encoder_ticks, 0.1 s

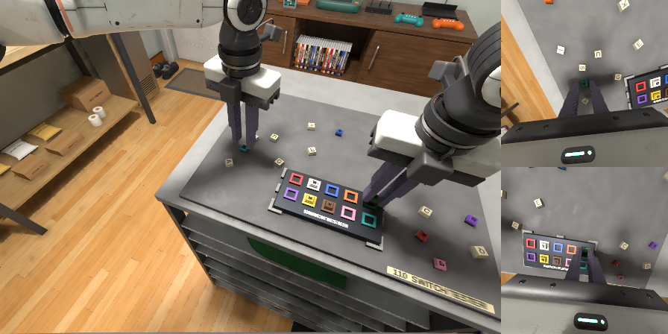R joints 112 61 -105 132 96 -84 92, 356 -226 59, 9 1 -100, -37 -93 -4, 15. L joints 104 9 -105 74 107 -82 30, 507 15 51, 0 0 -100, -53 -85 0, 25. Torso joints 350. Base. Head 0 52. Camera 145 0 412, 62 0 -79, 0 -100 0
3319,2737,858,3548,3140,1091,3096,15,3234,2151,855,2893,3267,1117,2393,25,350,0,0,2048,2048,2639

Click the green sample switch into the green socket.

3317,2738,858,3548,3139,1091,3094,12,3234,2150,855,2893,3267,1117,2394,25,350,0,0,2048,2048,2639
